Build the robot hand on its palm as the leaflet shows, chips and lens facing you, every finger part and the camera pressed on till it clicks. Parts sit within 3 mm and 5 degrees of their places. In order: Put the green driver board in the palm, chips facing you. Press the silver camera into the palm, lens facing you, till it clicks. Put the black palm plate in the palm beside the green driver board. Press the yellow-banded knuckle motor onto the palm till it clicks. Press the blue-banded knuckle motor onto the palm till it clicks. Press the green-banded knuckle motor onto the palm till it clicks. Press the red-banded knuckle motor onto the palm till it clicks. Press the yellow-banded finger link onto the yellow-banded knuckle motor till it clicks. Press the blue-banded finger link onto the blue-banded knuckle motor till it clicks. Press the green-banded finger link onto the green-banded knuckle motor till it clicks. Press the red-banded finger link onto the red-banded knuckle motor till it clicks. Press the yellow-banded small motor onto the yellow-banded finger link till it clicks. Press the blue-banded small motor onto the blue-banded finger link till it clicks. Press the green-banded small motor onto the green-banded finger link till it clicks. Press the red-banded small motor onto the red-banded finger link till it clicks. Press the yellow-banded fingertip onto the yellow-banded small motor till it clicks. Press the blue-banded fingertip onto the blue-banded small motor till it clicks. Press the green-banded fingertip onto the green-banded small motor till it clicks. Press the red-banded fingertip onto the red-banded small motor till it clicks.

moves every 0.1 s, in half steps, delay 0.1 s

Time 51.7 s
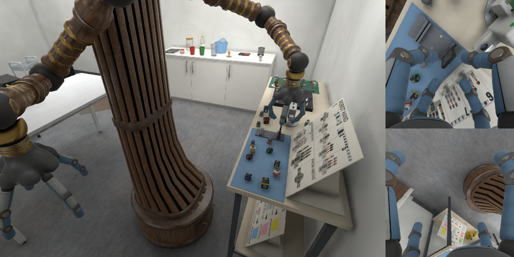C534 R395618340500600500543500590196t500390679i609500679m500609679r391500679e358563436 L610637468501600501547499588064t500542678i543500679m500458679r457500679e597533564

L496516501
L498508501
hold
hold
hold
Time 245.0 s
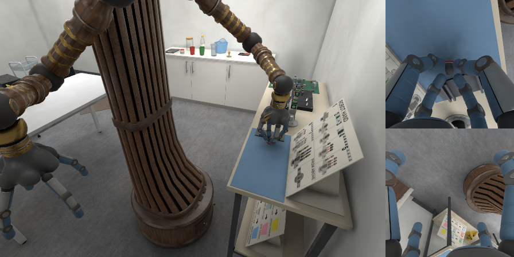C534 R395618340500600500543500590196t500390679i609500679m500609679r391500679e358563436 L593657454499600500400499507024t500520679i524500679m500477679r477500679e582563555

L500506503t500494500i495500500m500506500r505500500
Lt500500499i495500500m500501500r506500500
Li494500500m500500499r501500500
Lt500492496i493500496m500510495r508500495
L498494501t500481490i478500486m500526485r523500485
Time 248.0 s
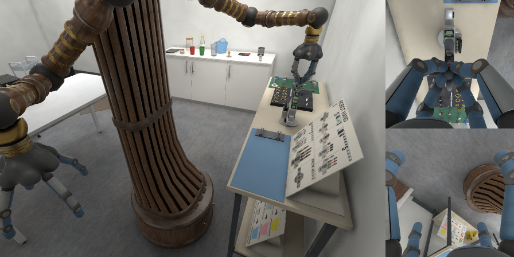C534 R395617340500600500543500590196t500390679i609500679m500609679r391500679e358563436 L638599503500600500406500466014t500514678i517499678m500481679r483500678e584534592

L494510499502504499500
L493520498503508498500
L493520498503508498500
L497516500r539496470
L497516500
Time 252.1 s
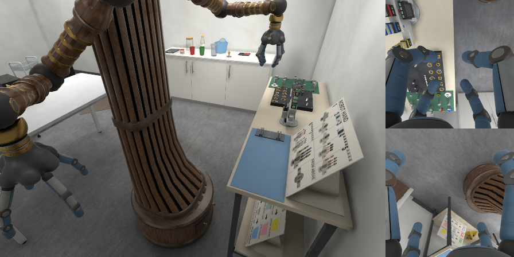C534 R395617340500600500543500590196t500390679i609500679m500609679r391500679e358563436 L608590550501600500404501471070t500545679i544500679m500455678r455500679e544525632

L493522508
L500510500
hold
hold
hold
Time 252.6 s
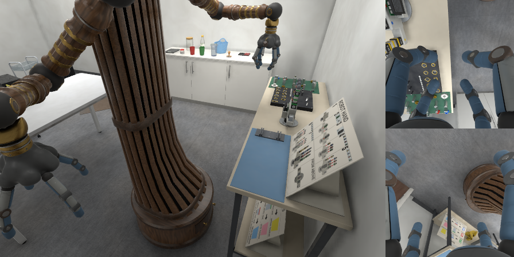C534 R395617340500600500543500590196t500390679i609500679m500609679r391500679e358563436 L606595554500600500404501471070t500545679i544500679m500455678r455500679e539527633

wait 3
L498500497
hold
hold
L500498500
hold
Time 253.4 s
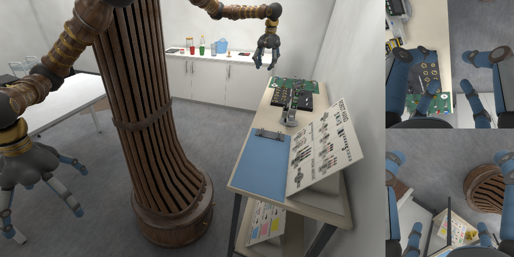C534 R395617340500600500543500590196t500390679i609500679m500609679r391500679e358563436 L606595554500600501404500471070t500545679i544500679m500455678r455500679e539527633

hold
hold
hold
hold
hold
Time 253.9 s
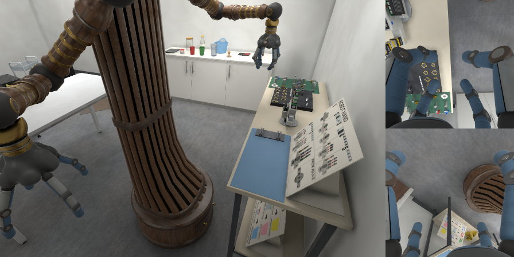C534 R395617340500600500543500590196t500390679i609500679m500609679r391500679e358563436 L606595554500600500404500471070t500545679i544500679m500455678r455500679e539527633

done
